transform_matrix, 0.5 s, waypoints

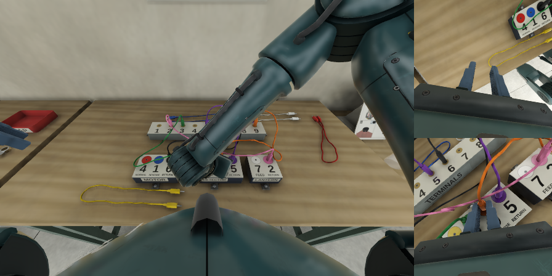R 380 -41 67, 61 -36 -70, -52 -86 -1, 14. L 322 419 211, 25 -22 -94, -66 -75 0, 30. Base. Head 0 46. Camera 109 0 433, 70 0 -72, 0 -100 0
right matrix: 0.598 -0.517 0.612 0.380 -0.371 -0.856 -0.360 -0.041 0.710 -0.012 -0.704 0.067; gripper: 0.014
left matrix: 0.707 -0.662 0.248 0.322 -0.626 -0.749 -0.217 0.419 0.329 -0.001 -0.944 0.211; gripper: 0.030
base: 0.000 0.000 0.000
head: 0.000 0.798

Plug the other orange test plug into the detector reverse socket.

right matrix: 0.604 -0.516 0.607 0.381 -0.374 -0.856 -0.356 -0.042 0.703 -0.012 -0.711 0.049; gripper: 0.000
left matrix: 0.707 -0.662 0.247 0.322 -0.626 -0.749 -0.217 0.419 0.329 -0.001 -0.944 0.211
head: 0.002 0.797
